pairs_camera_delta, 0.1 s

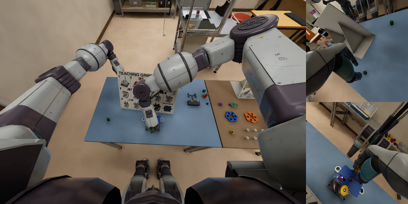R -4 137 642, 1 46 89, 20 87 -45, 13, tips 19 43 152, 35 75 155, 10 77 155. L -277 -209 899, 1 50 87, -73 -59 35, 15, tips 21 -33 153, 23 -83 155, 9 -54 93. Base. Head 0 60. Camera 748, 0 -50 -87

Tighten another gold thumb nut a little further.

R: position x=-2 y=-7 z=+3 rotation rx=+0.4 ry=+4.7 rz=+8.8 grip=-13 thumb thumb_x=+8 thumb_y=+31 thumb_z=-12 index index_x=-4 index_y=-19 index_z=-7 middle middle_x=-2 middle_y=-20 middle_z=-9 | L: position x=-1 y=+0 z=+1 rotation rx=-0.1 ry=+0.0 rz=+0.0 grip=-1 thumb thumb_x=+0 thumb_y=+0 thumb_z=+0 index index_x=+0 index_y=+1 index_z=+0 middle middle_x=+0 middle_y=+0 middle_z=+0 | base forward=+0 left=+0 turn_left=+0.0
